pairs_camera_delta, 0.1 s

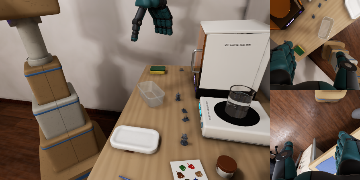R -420 145 287, 7 86 51, 86 -31 40, 156, tips 0 -96 181, 43 93 184, 14 93 184, -14 93 184, -43 93 184. L 71 -270 747, 6 86 51, -80 35 -49, 154, tips 0 92 181, 43 -88 184, 14 -88 184, -14 -88 184, -43 -88 184. Camera 448, -7 -86 -51

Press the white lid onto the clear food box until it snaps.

R: position x=+0 y=+1 z=+0 rotation rx=+0.0 ry=+0.0 rz=-0.1 | L: position x=-7 y=+22 z=-24 rotation rx=-1.8 ry=-16.1 rz=-8.9 grip=-19 thumb thumb_x=+0 thumb_y=-11 thumb_z=+0 index index_x=+0 index_y=+11 index_z=+0 middle middle_x=+0 middle_y=+11 middle_z=+0 ring ring_x=+0 ring_y=+11 ring_z=+0 little little_x=+0 little_y=+11 little_z=+0
